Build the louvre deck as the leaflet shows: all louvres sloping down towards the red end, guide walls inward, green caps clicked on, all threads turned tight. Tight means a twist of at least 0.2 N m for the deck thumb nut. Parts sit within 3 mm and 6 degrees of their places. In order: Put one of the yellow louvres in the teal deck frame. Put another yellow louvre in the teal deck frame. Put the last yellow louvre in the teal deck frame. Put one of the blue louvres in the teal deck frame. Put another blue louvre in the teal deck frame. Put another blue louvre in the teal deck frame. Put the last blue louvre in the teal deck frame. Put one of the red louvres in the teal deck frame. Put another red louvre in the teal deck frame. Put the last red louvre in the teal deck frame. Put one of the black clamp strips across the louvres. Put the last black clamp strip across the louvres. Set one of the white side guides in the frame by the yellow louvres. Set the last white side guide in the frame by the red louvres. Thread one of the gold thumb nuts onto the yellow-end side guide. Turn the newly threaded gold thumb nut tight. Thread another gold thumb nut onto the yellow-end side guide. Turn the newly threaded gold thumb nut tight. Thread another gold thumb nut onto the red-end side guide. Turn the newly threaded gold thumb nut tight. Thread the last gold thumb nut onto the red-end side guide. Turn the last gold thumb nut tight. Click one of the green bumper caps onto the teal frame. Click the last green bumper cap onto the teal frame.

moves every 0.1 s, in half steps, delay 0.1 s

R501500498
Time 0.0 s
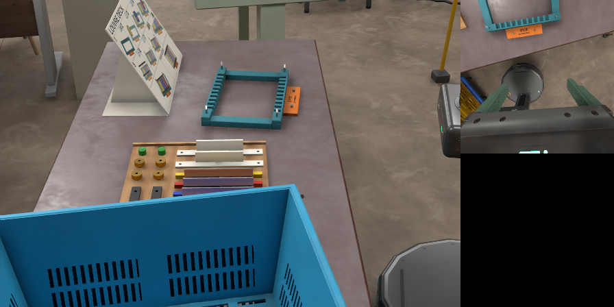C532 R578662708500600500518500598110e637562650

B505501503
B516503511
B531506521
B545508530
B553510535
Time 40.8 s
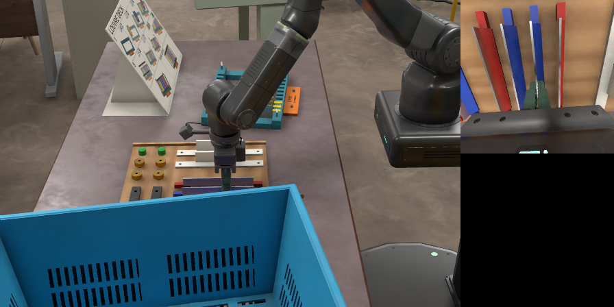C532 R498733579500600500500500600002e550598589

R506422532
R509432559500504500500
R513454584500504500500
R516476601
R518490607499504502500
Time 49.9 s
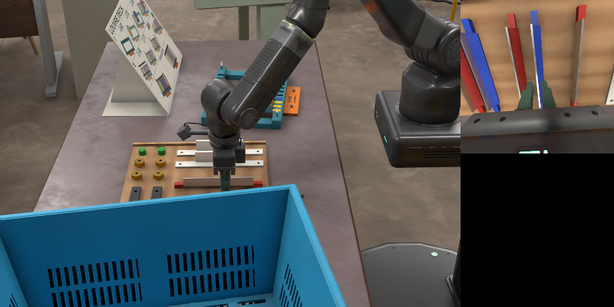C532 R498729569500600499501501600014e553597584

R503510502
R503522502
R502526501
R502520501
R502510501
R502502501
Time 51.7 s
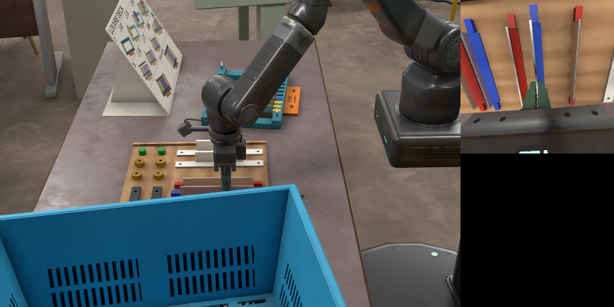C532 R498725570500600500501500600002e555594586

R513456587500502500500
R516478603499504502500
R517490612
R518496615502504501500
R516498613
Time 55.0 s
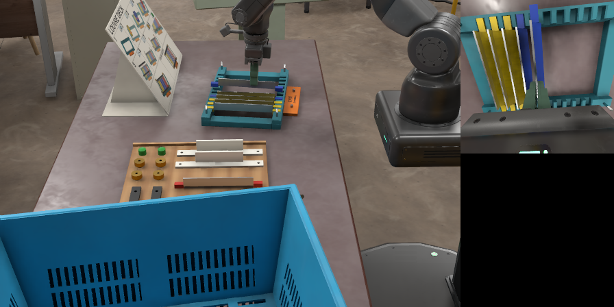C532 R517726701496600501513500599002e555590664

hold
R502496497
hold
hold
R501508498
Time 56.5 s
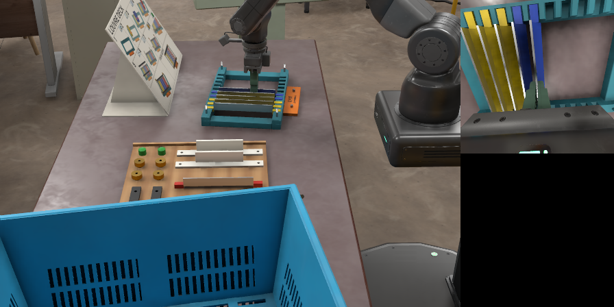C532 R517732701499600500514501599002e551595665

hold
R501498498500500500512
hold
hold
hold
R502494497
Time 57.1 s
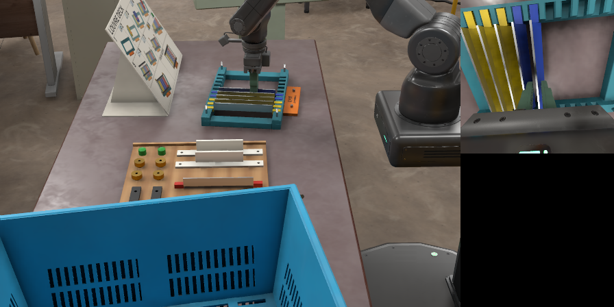C532 R517732701500600500513500599014e551595665

R502472494
R501450486
R496444458500498500500
R492454427
R488470405500498500500
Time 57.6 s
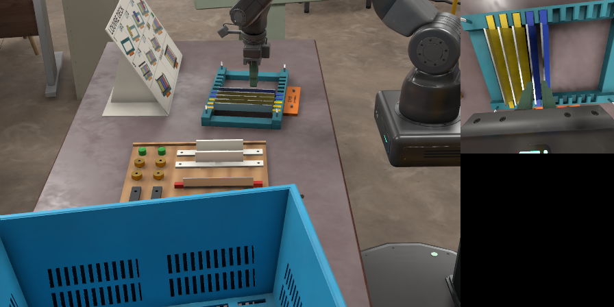C532 R516723695500600500513500599014e555589661

R491486394500498500500
R490496391500496500500
R489498390
R489498390
R490498389499498502500
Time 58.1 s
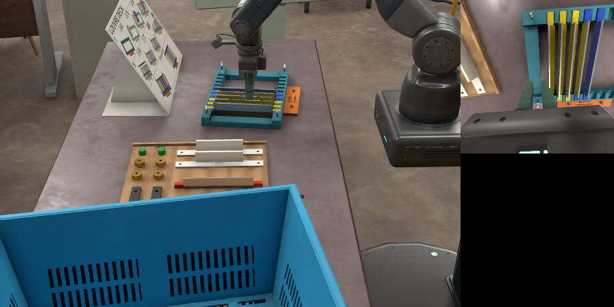C532 R513721667500600500511500599014e555584644

R489498390
R490498391500496500500
R489500390
R489500390
R488500392497498500500
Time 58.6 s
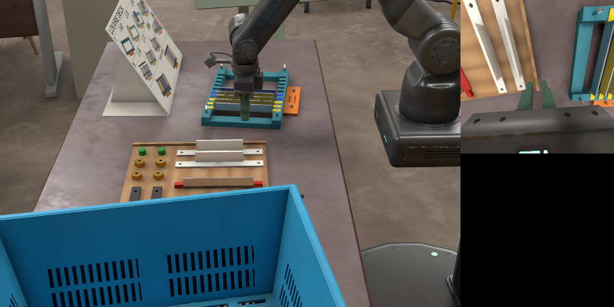C532 R509721637500600501508499600014e555582626

R489498393497496500500
R489498393
R490498391
R489500390500498500500
R488498392500496500500
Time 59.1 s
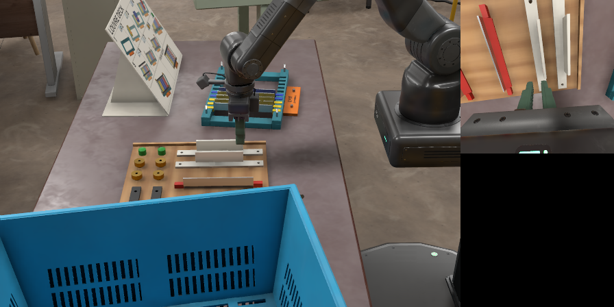C532 R506721608500600500506500600014e556584609

R489498393
R489498393497498500500
R489498393497498500500
R489500393497496500500
R489500393
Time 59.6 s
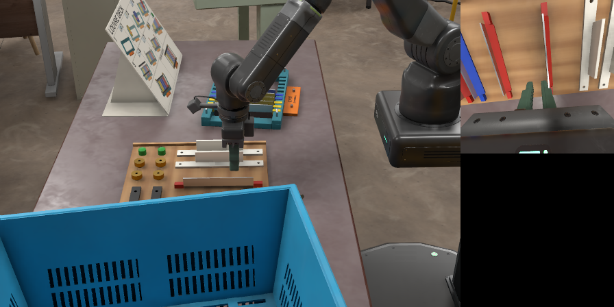C532 R502721579500600500504500600014e558588593

R489498393500498500500
R488498395500498500500
R490500399
R491504411499498502500
R493510425
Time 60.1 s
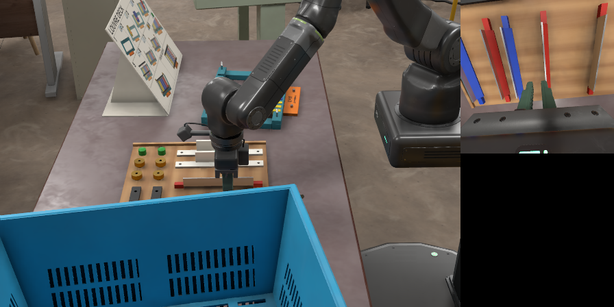C532 R499721551500600501502499600014e559595579

R495520442
R496526458
R499530474498498499500
R499530487
R500518497
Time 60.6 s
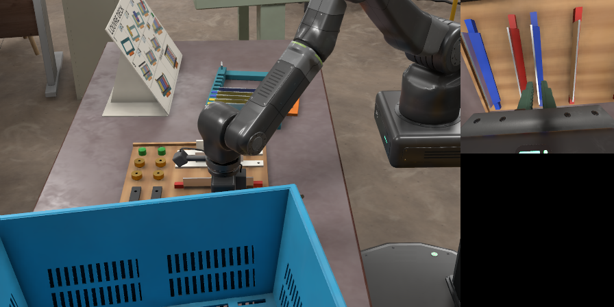C532 R498728539500600500501500600014e557604570

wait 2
R502498501
hold
R503498502
R502498504
hold
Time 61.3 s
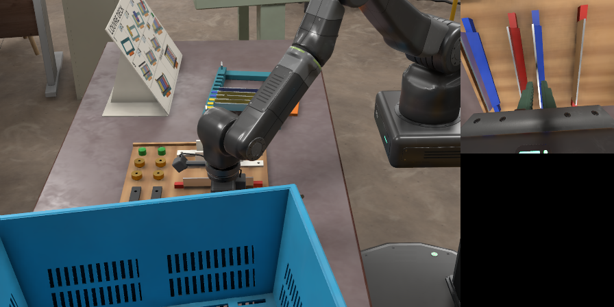C532 R498729538500600500501500600014e556606569

hold
hold
R502510504
R502522504
R502526504
R502520501
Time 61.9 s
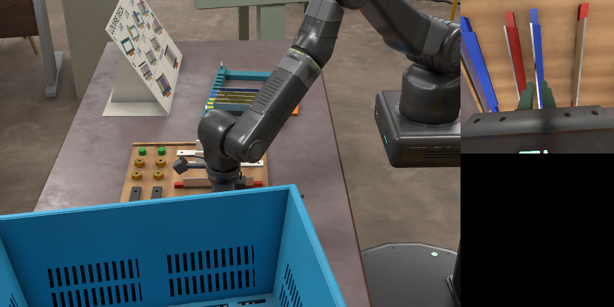C532 R498732539500600500501500600014e556607569

R502512501
hold
hold
R502496501499500502486
hold
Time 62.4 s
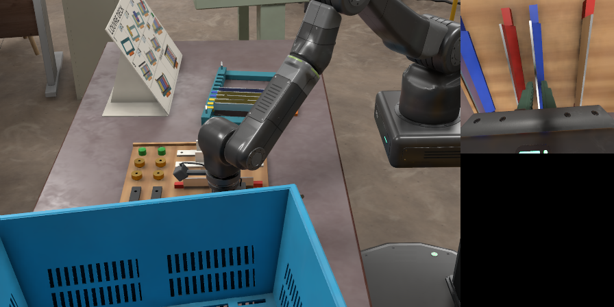C532 R498735539500600500501500600014e555609568

hold
hold
hold
hold
R502472501
R502444504
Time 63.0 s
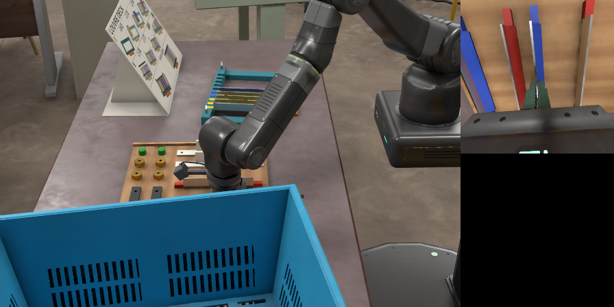C532 R498735539500600500501500600002e555609568

R504424518500502500500
R506420536
R507432562500502500500
R512454585502502501500
R513478604
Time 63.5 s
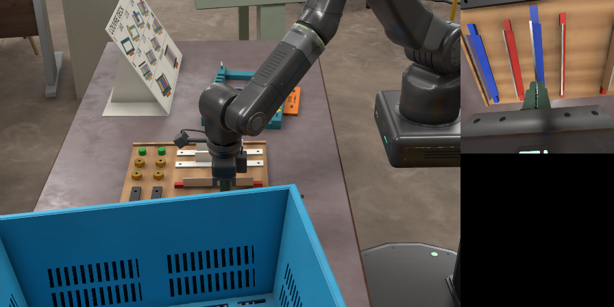C532 R498718546500600500502500600002e560596576

R513490611500502500500
R515498615500504500500
R516498613
R515498612502502501500
R515498612502502501500
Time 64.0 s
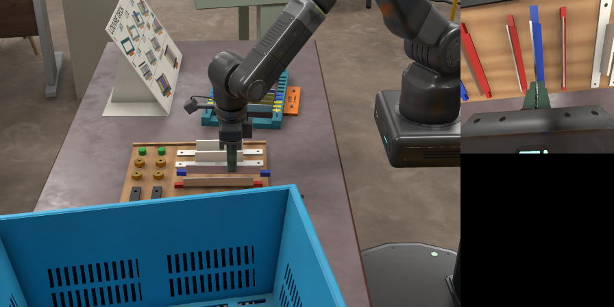C532 R502715575499600500504500600002e561586591

R515498612
R515498615500502500500
R513498614502504501500
R515498612
R515498612502502501500
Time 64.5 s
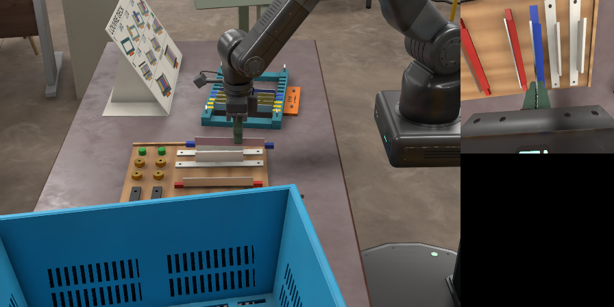C532 R505715605498600500506500600002e560581607

R516498613499502502500
R515498612
R515498612502504501500
R513498614
R515498612
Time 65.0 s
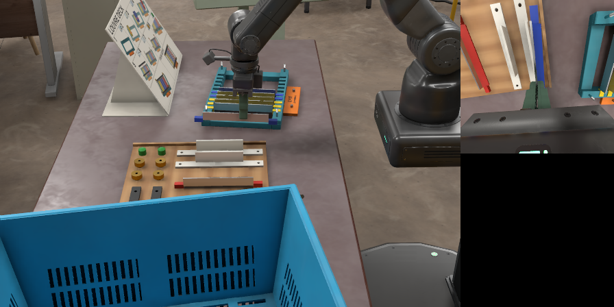C532 R509715634497600499508501600002e560579623

R515498612502502501500
R515500612502504501500
R515500612
R513498611502502501500
R513498611502502501500
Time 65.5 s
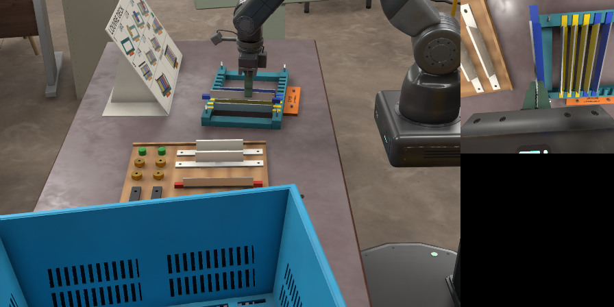C532 R512715664497600500511501599002e560580640

R516498611
R514500607502502501500
R513502601502504501500
R512508585
R510516571
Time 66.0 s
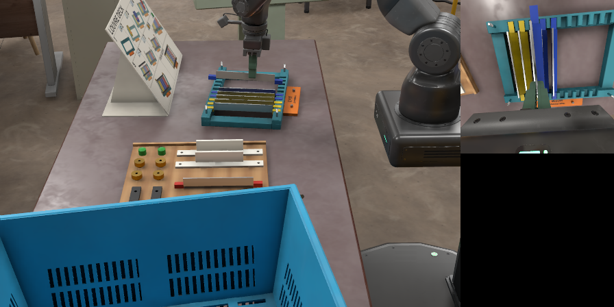C532 R516715693496600500513500599002e560583657

R507526552
R506534536
R504538518
R502534507
R503520500
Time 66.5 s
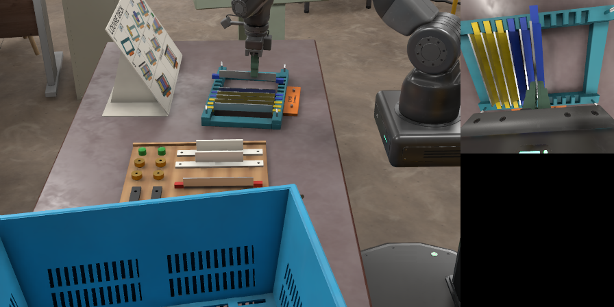C532 R517723707496600500513500599002e557590666

R501506498
hold
hold
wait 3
R502496497
hold
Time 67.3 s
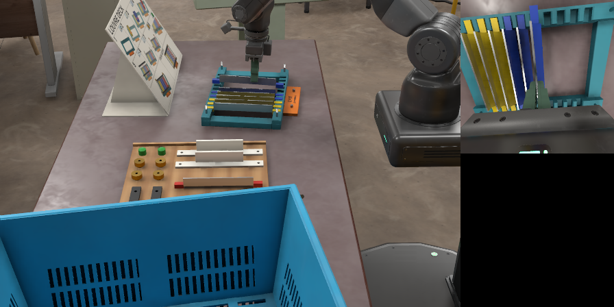C532 R517726707496600500513500599002e555591667

hold
hold
R501508498
R501518498
R501518498
R502510497
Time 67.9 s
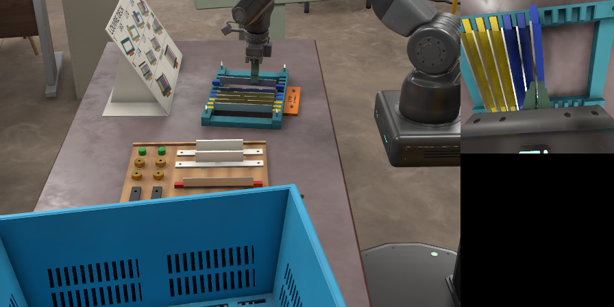C532 R517728707496600500513500599002e554593668

R504506498
R504508498
R503512500500500497500
R501512498499500492500
R500508497
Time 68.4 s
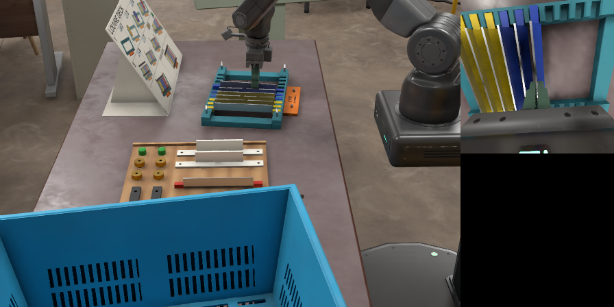C532 R517731707497600500513500599002e553595669

hold
hold
R503498500500502500512
hold
hold
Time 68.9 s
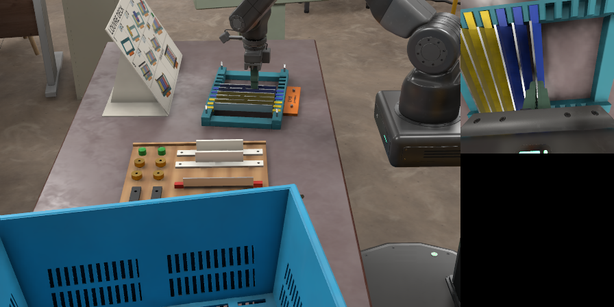C532 R517733707500600500514500599002e551596669

hold
hold
hold
R501494496
R500472493
R500448483500498500500
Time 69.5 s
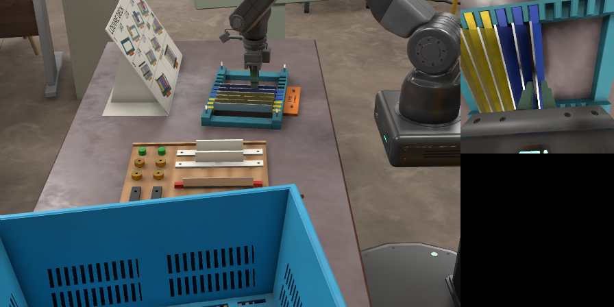C532 R517732706500600500514500599014e552596669

R497442453499498502500
R495452419497498500500
R491472397497498500500
R490488389497498500500
R491496384497498500500
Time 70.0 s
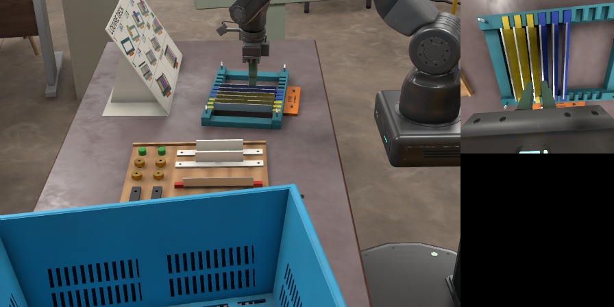C532 R516721689500600498512502599014e556586657

R492498382497498500500
R492498382497498500500
R491498384497498500500
R489498383496498502500
R491500384494498501500
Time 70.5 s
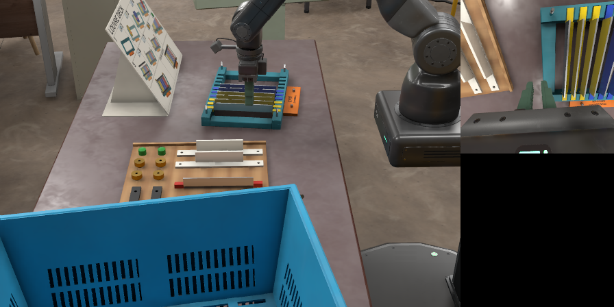C532 R512721658499600497510503599014e556583639

R491498384496498499500
R491498384497496500500
R491498384497496500500
R491500384496498499500
R489500386494498501500
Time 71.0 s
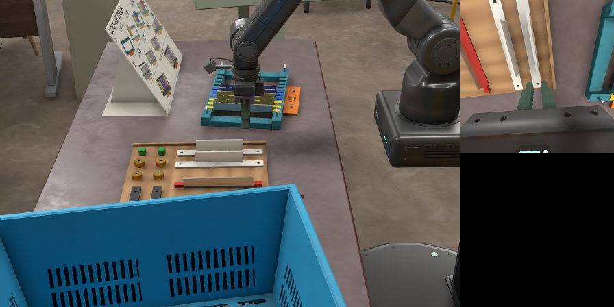C532 R509720627499600494508506600014e556582622

R489498386
R491498384497498500500
R491498384497498500500
R489500386494498501500
R489498386
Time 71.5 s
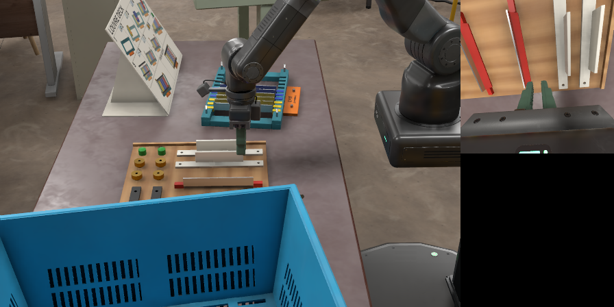C532 R506721596499600492506508599014e558584605

R489498386496498499500
R491498384497496500500
R489498386497498500500
R491498387496498499500
R491498387494498501500
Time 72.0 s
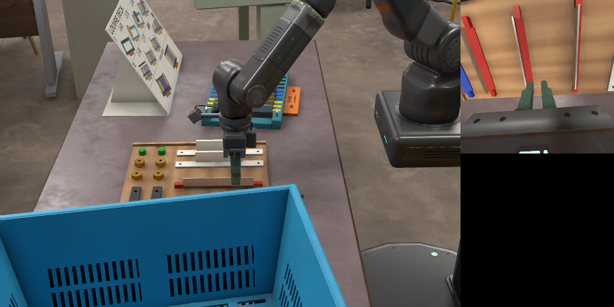C532 R503720565500599489504511599014e559589589

R491500387
R491498387497498500500
R489498386496496499500
R490498389
R490498391496498502500
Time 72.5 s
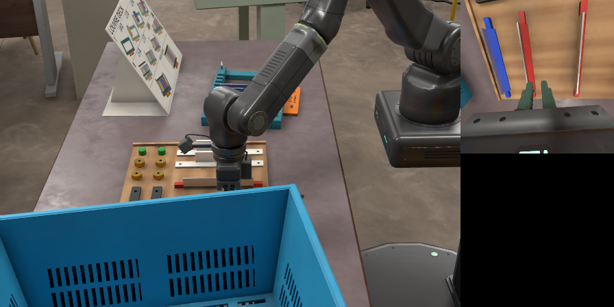C532 R500721534500599487502513599014e560597575

R492502402496498502500
R494510416
R496518435497500500500
R495526452
R498530472
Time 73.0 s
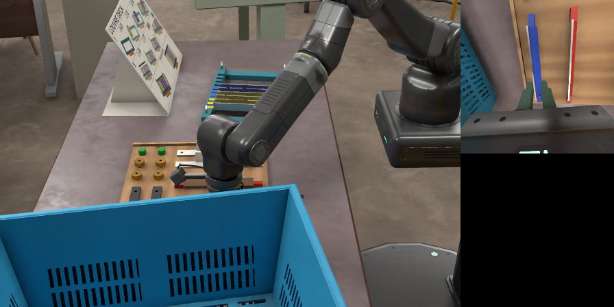C532 R498724511500599485501515599014e560609563

R501530486
R501518496
R500506500
hold
hold
